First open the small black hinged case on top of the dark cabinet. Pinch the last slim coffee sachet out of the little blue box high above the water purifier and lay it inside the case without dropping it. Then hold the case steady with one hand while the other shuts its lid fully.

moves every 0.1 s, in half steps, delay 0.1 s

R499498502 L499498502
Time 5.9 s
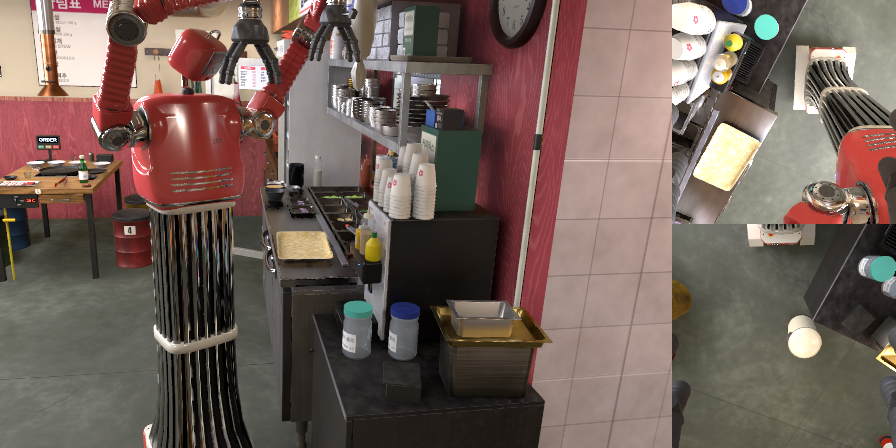C516 R445512638500600500580500561126t518426647i518574647m482574647r482426647e367478637 L500496703500600500420500439126t518574647i518426647m482426647r482574647e476477770

R499502502 L499502502
R499512502e501520491 L499512502e502516501
R500526500e505540486 L499526502e501532498
R500540500e505552486 L500540500e500544500
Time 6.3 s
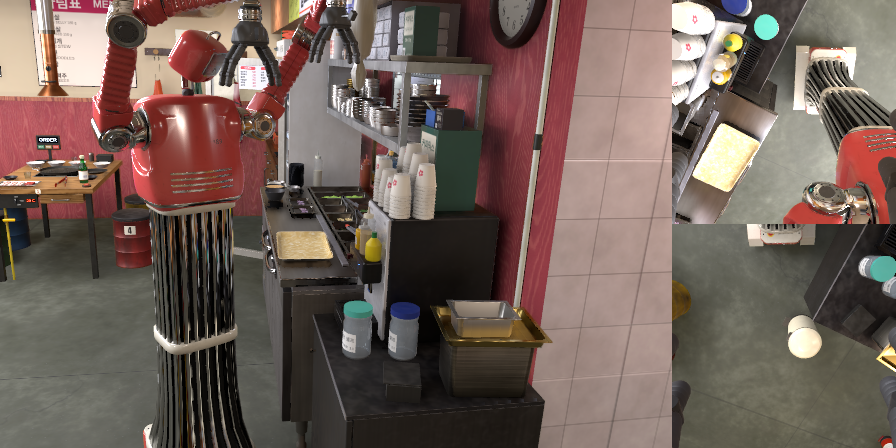C516 R445514639500600500580500560126t518426647i518574647m482574647r482426647e367479636 L500498703500600500420500439126t518574647i518426647m482426647r482574647e477478771

R500550500e501552484 L500550500e502546504
R499550502e500550486 L499550502e502546504
R498544503e500548490 L499544502e501544503
R497538501e502546494 L499540502e500542500
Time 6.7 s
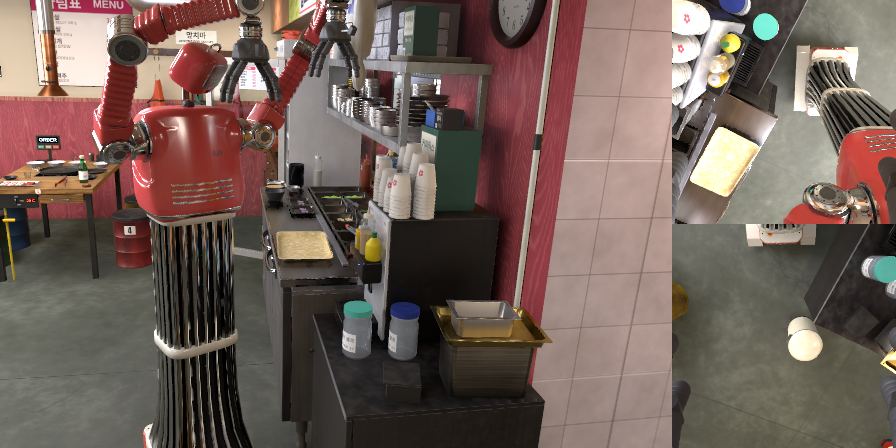C516 R445524638500600500580500561126t518426647i518574647m482574647r482426647e368490633 L500509703500600500420500439126t518574647i518426647m482426647r482574647e477487771

R497538501e503546492 L499538502e500542500
R500540500e501548491 L499540502e502542501
R500542500e503548492 L500540500e500544500
R499540502e502548494 L499538502e500542500
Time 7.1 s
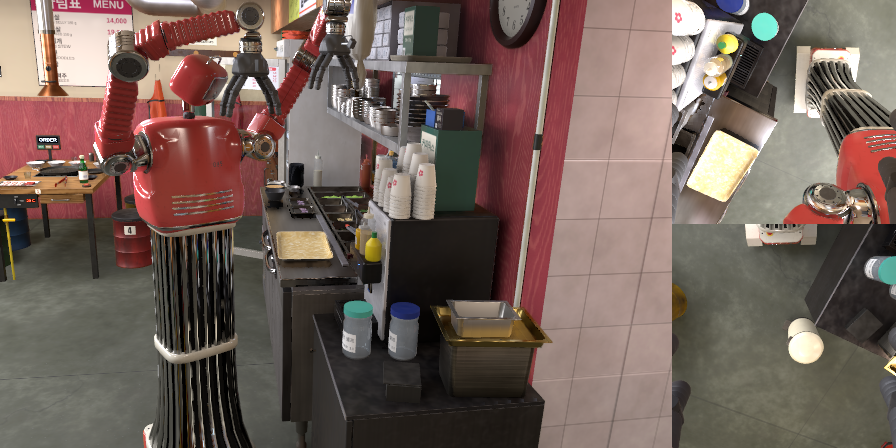C516 R445533638500600500580500560126t518426647i518574647m482574647r482426647e368499632 L500518703500600500420500439126t518574647i518426647m482426647r482574647e477496771

R498538503e502546494 L499538502e500542500
R499538502e503548492 L497540501e500542500
R500534500e505548493 L497534501e499540497
R500524500e508544496 L499522502e496536495
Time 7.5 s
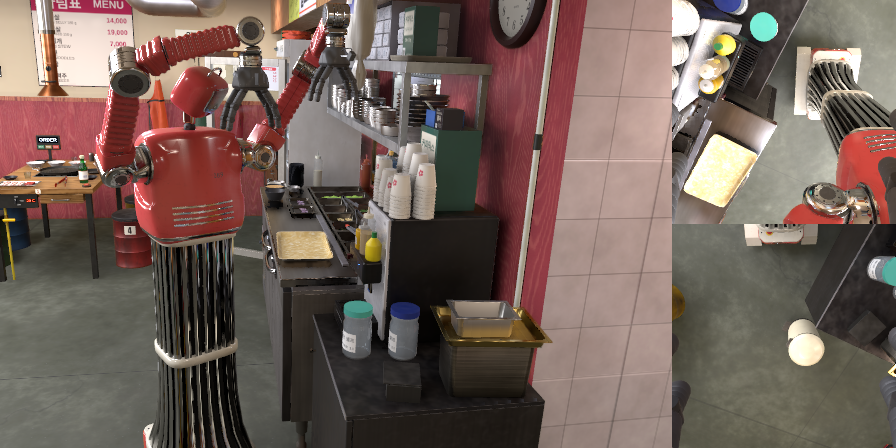C516 R445542638500600500580500561126t518426647i518574647m482574647r482426647e368509630 L500526703500600500420500439126t518574647i518426647m482426647r482574647e477505771

Re506524499 L499506502
R498498503
hold
hold
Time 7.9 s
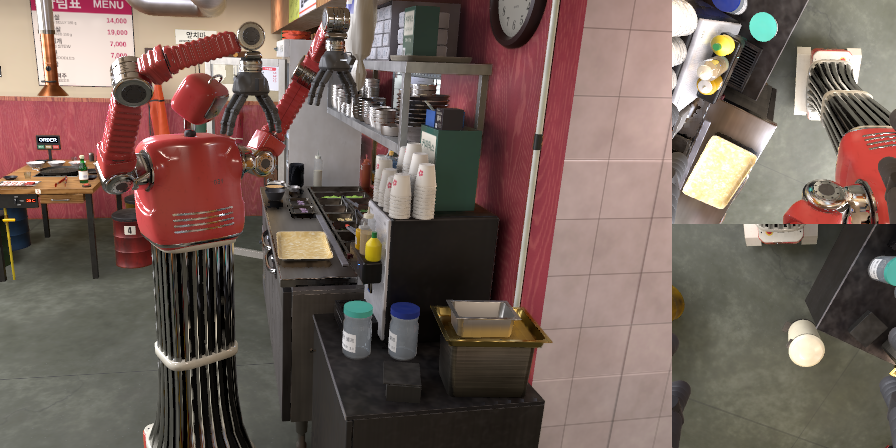C516 R445544638500600500580500560126t518426647i518574647m482574647r482426647e369515630 L500528703500600500420500439126t518574647i518426647m482426647r482574647e476510770

hold
L504510501498502499500t500498500i500502500m500502500r500498500
L509522501496504495500t500494500i500506500m500506500r500494500
L517542504491508492500t500491500i500509500m500509500r500491500
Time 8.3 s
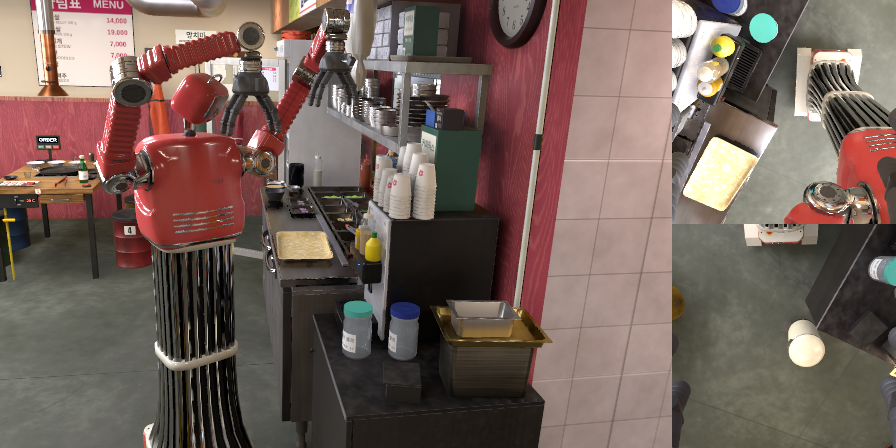C516 R445544638500600500580500560126t518426647i518574647m482574647r482426647e369515630 L500530703501600499420500440126t518573647i518427647m482427647r482573647e477510771

L524558504486512488500t500490500i500510500m500510500r500490500
L531578504483514486500t500491500i500510500m500510500r500490500
L535590502480516484500t500493500i500510500m500510500r500490500
L536598500480518484500t500494500i500511500m500511500r500489500
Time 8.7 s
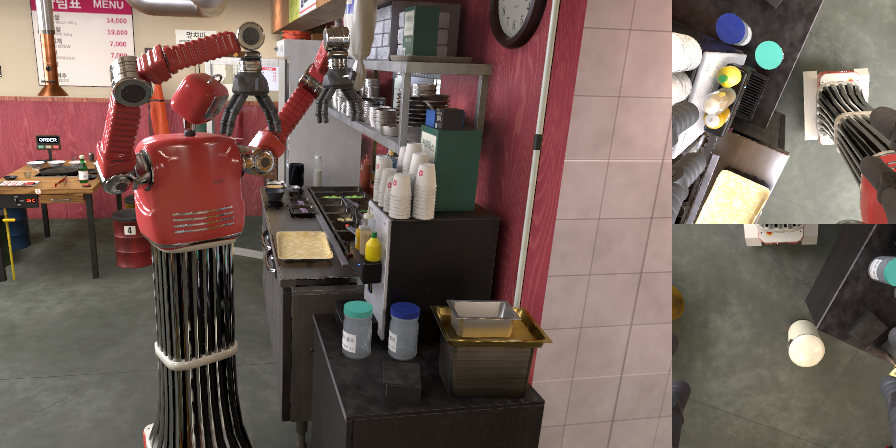C516 R445544638500600500580500560126t518426647i518574647m482574647r482426647e369515630 L506544703509599489415502447104t518560647i518440647m482440647r482560647e482517780

L534596499479518485500t500495500i500511500m500511500r500489500
L532598495478518490500t500494500i500511500m500511500r500489500
L531598494478516493500t500493500i500511500m500511500r500489500
L530602492480516494500t500492500i500511500m500511500r500489500
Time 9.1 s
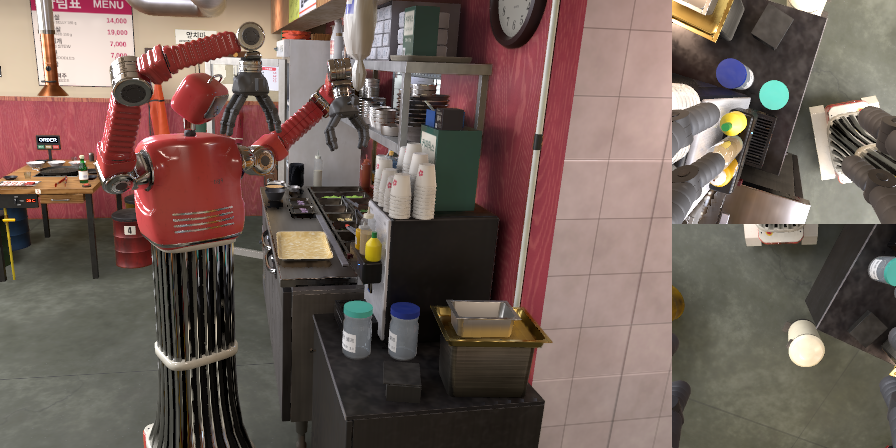C516 R445544638500600500580500560126t518426647i518574647m482574647r482426647e369515630 L513565701516595472409503458084t518553647i518453647m482453647r482547647e492534793

L528600488482516495500t500492500i500512500m500512500r500488500
L525602485483516496500t500491500i500512500m500512500r500488500
L523600484485516497500t500491500i500511500m500511500r500489500
L519596479488514497500t500491500i500505500m500505500r500495500
